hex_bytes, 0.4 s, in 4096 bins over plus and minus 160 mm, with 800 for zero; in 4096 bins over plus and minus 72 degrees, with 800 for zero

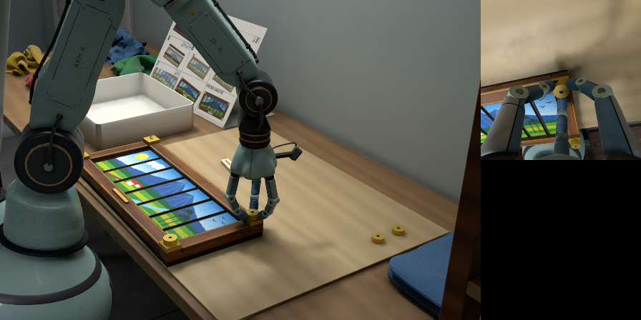R 36 696 1225, -1 100 -1, -16 -1 -99, 22, tips 0 -19 147, 18 7 146, -15 11 147. Base. Camera 1561, 1 43 90, 100 -2 0

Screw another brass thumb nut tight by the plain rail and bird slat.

8017F67F9800800800B8480078C7F9844842810784822806800800800
